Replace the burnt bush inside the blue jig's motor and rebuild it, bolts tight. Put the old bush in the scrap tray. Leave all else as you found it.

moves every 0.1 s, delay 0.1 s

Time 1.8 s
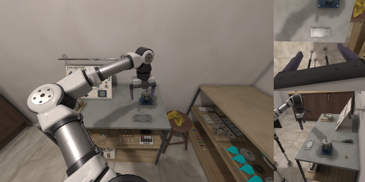C536 R510588352500600501597499523110e437552302

hold
R500498500
R500493500e500493500
R500486500e500486500
R500480500e500480500
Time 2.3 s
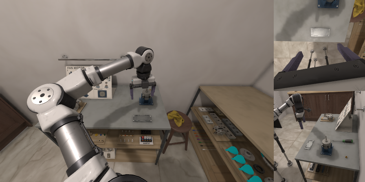C536 R510588352501600501597499523110e437552302

R500476500e501477500
R500473500e501476500
R500476500e501477500
R500479500e500479500
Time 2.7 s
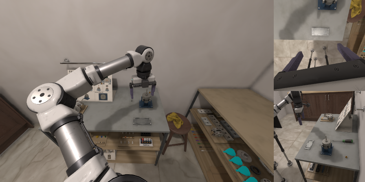C536 R510586352501600501597499523110e437552302

R500480500e500479500
R500479500e500479500
R500479500e500479500
R500479500e500479500
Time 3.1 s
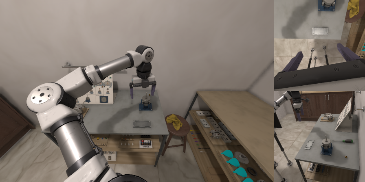C536 R510587352501600501597499523110e437552302

R500479500e500479500
R500480500e500480500
R500481500e500481500
R500482500e500481500
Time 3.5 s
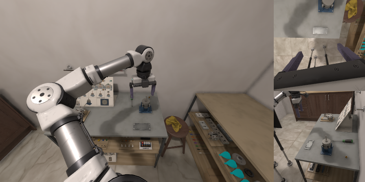C536 R510586352501600501597499523110e437552302

R500483500e499482500
R500488500e498484501
R500495500
hold
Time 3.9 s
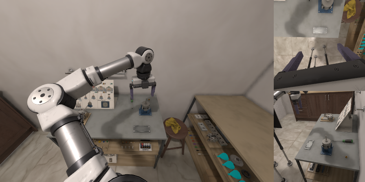C536 R510589352500600501597499523110e437553302

hold
hold
hold
B501500500
B507499500
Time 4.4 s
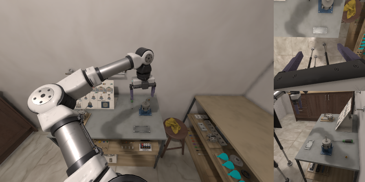C536 R510589352500600501597499523110e437552302

B519497500
B533495500
B546492500
B555491500
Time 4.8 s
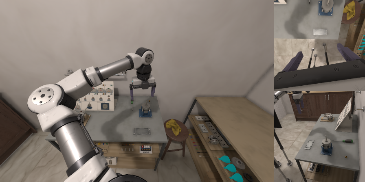C536 R510589352500600501597499523110e436552303

B561490500
B563490500
B561490500
B556491500
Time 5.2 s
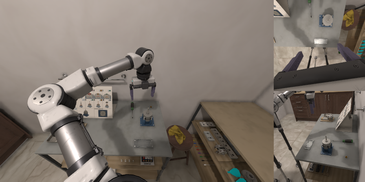C536 R510589352501600501597499523110e437552302

B547493500
B536494500
B523496500
B510498500
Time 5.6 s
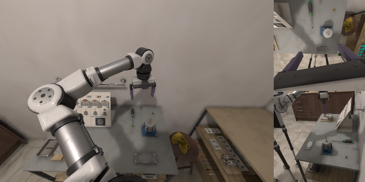C536 R510589352501600501597499523110e437552302

hold
hold
hold
hold
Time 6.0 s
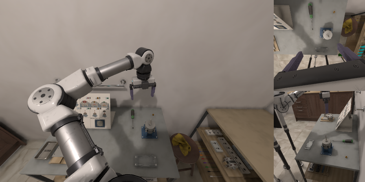C536 R510589352501600501597499523110e437552303

hold
hold
R488502498500489500500
R479505496499480501500
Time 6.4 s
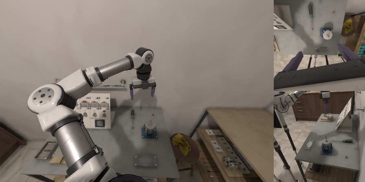C536 R510589352500600501597499523110e437552302

R482504497499484500500
hold
hold
hold
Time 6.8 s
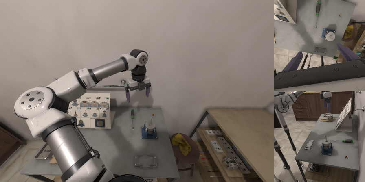C536 R504590351500600500591500541110e433552298

R497518512500503501460
R494536525501505501460
R493545532501506501460
R493544532502506501500
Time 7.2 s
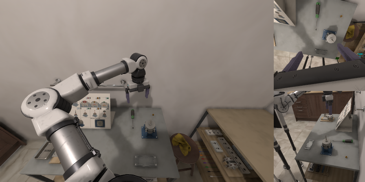C536 R503597356500600500593500538110e433556301

R493544531502506501500
R493544531502507501465
R493545533502507501500
R493545533502506501500
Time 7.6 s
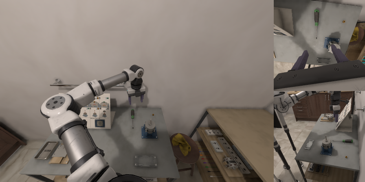C536 R500616370498600502596501529066e435566307

R493544532502506501500
R493544532502506500500
R493544532503507500500
R494544532503507501500
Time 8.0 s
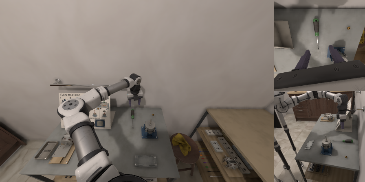C536 R497635383497600504598502521060e439576312

R493544532502506501500
R493544533502506501500
R493544533502506501500
R494541531503506501500
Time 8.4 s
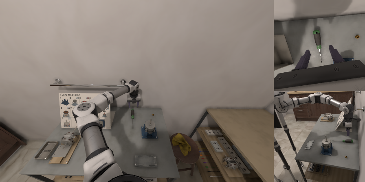C536 R494654396497600506599503512060e445586318

R496526519502504500500
R498510507
hold
hold
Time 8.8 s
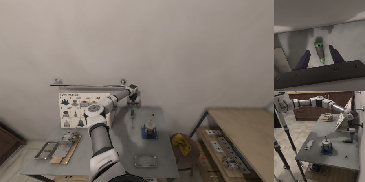C536 R493665404496600508600503506060e451592321

R499510500499500498490
R497520498497501497500
R497525498495501497500
R498523499495500498500
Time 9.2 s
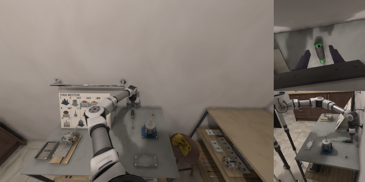C536 R492669404499600506600501505060e451595321

R500523499496500499500
R500521500498500500460
R500513500500500501460
R500504500500500501464
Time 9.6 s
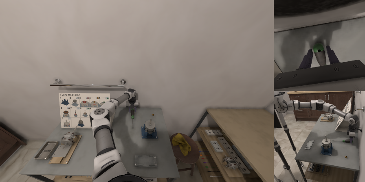C536 R492679404501600500600499505036e455600322

R501502499500500500500
R501500499
R501491499
R503479499
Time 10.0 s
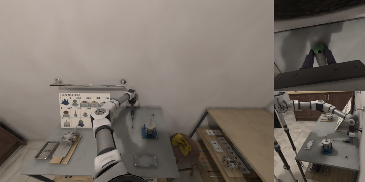C536 R492680404500600501600500505032e455600322

R508466501501499501500
R514461502504497502500
R514461505512488503500
R510464507520479504500
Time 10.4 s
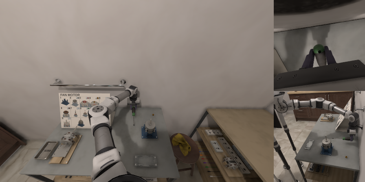C536 R495668404499600503600501507032e454594323

R506467507525473506500e484477492
R507470505526471508500e496479498
R509471501525470512500e509480505
R510469497523471514500e522479512
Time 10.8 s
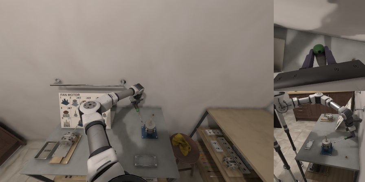C536 R498655407487595530593501537032e449584320

R515465493517476512500
R519464488512484510500
R524469481515491515500
R528478474521497522500
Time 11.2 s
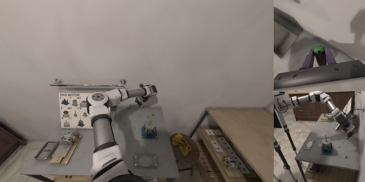C536 R505639404456577546572499570032e458575324

R533486469524499527500e555479515
R534489467525499527500e571479515
R535494467524500525500e579488512
R533500468521500523500e585492505
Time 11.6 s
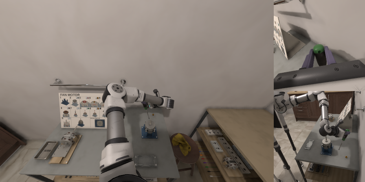C536 R518632392434538564570500572032e480567330

R528505473517499519500e587493497
R521506479514499515500e580494490
R512508488508499508500e551499491
R504510495
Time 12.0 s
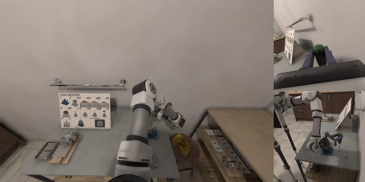C536 R530633380429501570570500571032e514564329

R499508500
hold
hold
hold
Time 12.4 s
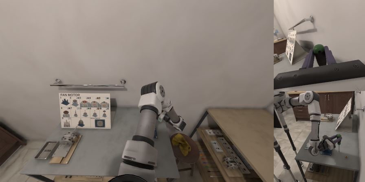C536 R531635379428497570570499572032e519565329

R500505499494500494506
R501506498488500488500
R502507498485500485500
R502508498485501484500e470489502
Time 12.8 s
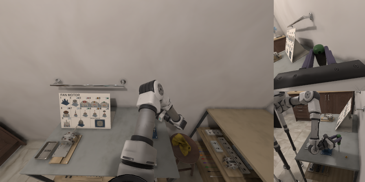C536 R531636379428507569569499572033e516562329

R502508498485501484506e465494503
R502509498485500484500e465495502
R502509499485500484500
R502509498485500484500e466498500
